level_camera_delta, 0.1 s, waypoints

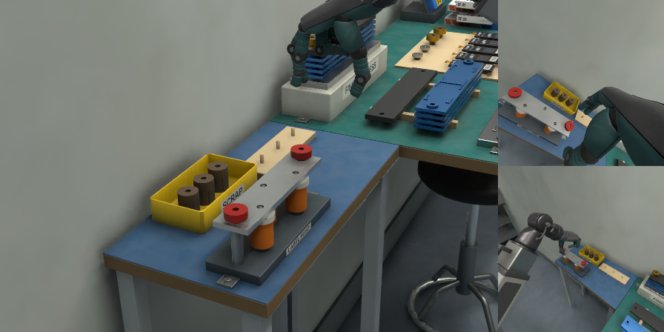R 92 351 932, 0 100 1, -82 0 57, 70, tips 15 5 122, 24 90 123, 6 90 123, -9 31 78, -18 32 70. Base. Camera 575, -2 45 89, 100 4 0

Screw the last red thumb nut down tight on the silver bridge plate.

R502495496499489499501t500500500i500500500m500500500r500500499l500500500 B500500500
